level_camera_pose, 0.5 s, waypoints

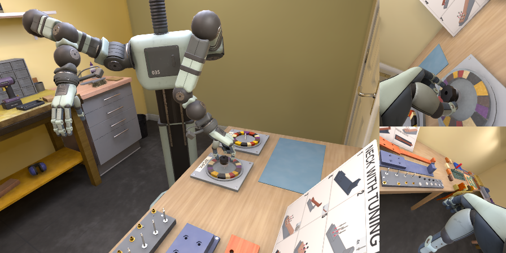R -357 254 602, 0 100 0, 1 0 -100, 81, tips 13 -10 103, 18 89 104, 3 90 105, -11 90 102. L 81 471 691, 0 100 0, -94 0 33, 23, tips 12 -15 104, 12 -64 105, 5 -37 62, -8 -34 55. Base. Camera 526, -4 43 90, 100 9 0
R411563401500600500501500400081t500500500i500500500m500500500r500500500 L520618423500600500406500533023t500500500i500500500m500500500r500500500 B500500500

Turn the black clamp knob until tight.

L520618423499600500411499455023
